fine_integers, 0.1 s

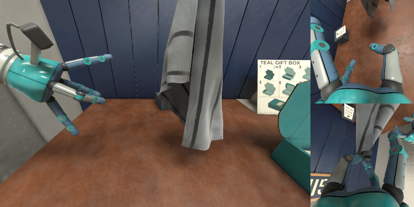R 403 -76 487, 63 33 -70, -10 93 35, 0, tips 0 -6 122, 75 0 122, 0 6 122, -76 0 122. L 397 141 218, 41 -70 -58, -81 -57 12, 50, tips 0 31 123, 96 0 108, 0 -31 123, -96 0 108. Base. Head 0 28. Camera 168 1 322, 88 0 -47, 0 -100 0
40299,-7635,48677,305,24021,4798,0,0,-552,12211,7531,0,12173,0,595,12220,-7551,0,12199,39678,14114,21760,21720,-10478,10301,4950,0,3145,12344,9647,0,10819,0,-3146,12298,-9617,0,10844,0,0,0,11,4885

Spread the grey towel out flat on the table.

40200,-7700,48726,309,24009,4802,0,0,935,11292,7568,0,12213,0,-1569,10779,-7521,0,12213,39596,14065,21809,21713,-10494,10332,4954,0,3153,12342,9552,0,10859,0,-3116,12295,-9551,0,10910,40,5,-8,10,4899
